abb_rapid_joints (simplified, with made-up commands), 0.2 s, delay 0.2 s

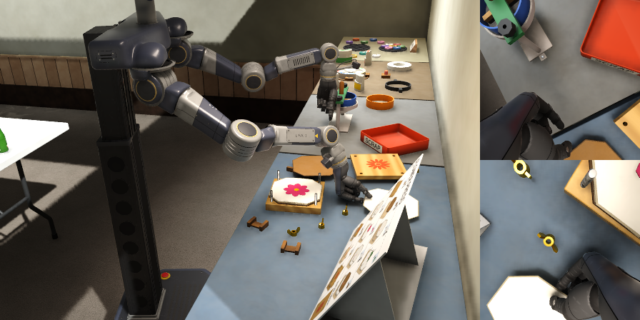R joints 18 63 -81 45 42 -58 -127, 712 -214 879, 87 -26 -43, -41 12 -91, 0, tips 15 38 125, 16 56 126, 6 44 74, -10 40 66, -21 39 60. L joints 9 70 -13 33 18 -103 81, 652 203 1003, -10 -67 -74, -11 -73 67, 10, tips 15 -29 124, 15 -65 125, 7 -43 74, -10 -40 66, -21 -39 59. Torso joints 650. Base. Camera 394 -1524 1658, -5 90 -44, 100 3 -5
T_ROB_R: MoveAbsJ [18.0,63.2,-81.4,44.7,42.1,-58.3,-126.7], v10, fine, tool0;
T_ROB_R: g_MoveTo 0.0;
T_ROB_R: Set_thumb [15.4,37.5,124.7];
T_ROB_R: Set_index [16.1,56.1,126.0];
T_ROB_R: Set_middle [6.0,44.0,74.3];
T_ROB_R: Set_ring [-10.1,39.9,66.5];
T_ROB_R: Set_little [-21.0,39.2,59.6];
T_ROB_L: MoveAbsJ [8.6,70.5,-12.8,32.6,17.7,-103.2,80.8], v10, fine, tool0;
T_ROB_L: g_MoveTo 9.7;
T_ROB_L: Set_thumb [15.1,-29.2,124.1];
T_ROB_L: Set_index [15.2,-64.7,125.3];
T_ROB_L: Set_middle [6.5,-43.1,73.7];
T_ROB_L: Set_ring [-10.1,-40.1,65.8];
T_ROB_L: Set_little [-21.5,-38.6,59.3];
Set_torso [649.8];
Set_base [0.0,0.0,0.0];

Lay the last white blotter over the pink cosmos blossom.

T_ROB_R: MoveAbsJ [22.4,59.9,-86.6,53.7,26.7,-54.3,-112.8], v200, fine, tool0;
T_ROB_R: Set_thumb [15.3,47.4,122.1];
T_ROB_R: Set_index [17.3,45.5,122.9];
T_ROB_R: Set_middle [6.0,44.0,71.3];
T_ROB_R: Set_ring [-10.1,39.9,63.5];
T_ROB_R: Set_little [-21.0,39.2,57.6];
T_ROB_L: MoveAbsJ [8.6,70.5,-12.8,32.5,17.7,-103.1,80.8], v10, fine, tool0;
T_ROB_L: g_MoveTo 9.4;
T_ROB_L: Set_thumb [15.1,-28.6,123.7];
T_ROB_L: Set_index [15.1,-64.6,125.1];
T_ROB_L: Set_middle [6.4,-43.4,73.3];
T_ROB_L: Set_ring [-10.1,-40.0,65.8];
T_ROB_L: Set_little [-21.2,-38.7,59.4];
Set_base [-0.1,0.0,0.0];
